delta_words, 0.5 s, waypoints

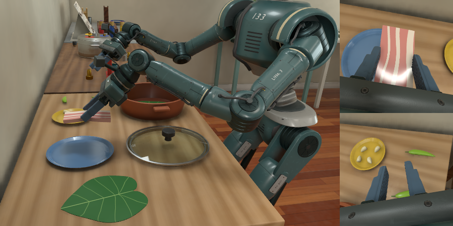R -273 322 1225, -61 61 -50, -63 1 78, 29. L -213 352 835, -71 69 -10, -14 0 99, 53. Base. Camera 466, 2 38 93, 100 -5 0

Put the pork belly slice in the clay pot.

R right 0 L right 58 up 11 away 118 tipnear 1 cw 13 tipright 2 close 3 B500500500
